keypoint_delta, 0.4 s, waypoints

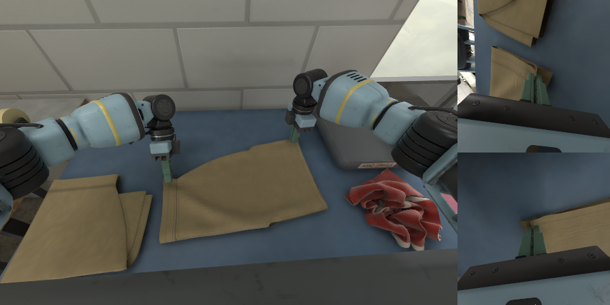R 237 501 457, 2 99 -12, 14 -12 -98, 2. L -183 491 287, 5 81 -58, -13 58 80, 3. Base. Head -4 52. Camera 1331, 0 79 62, 100 0 0

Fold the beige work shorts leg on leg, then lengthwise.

R500506506500501500501499491 L499512508500494490501486484 B500500500 E500499
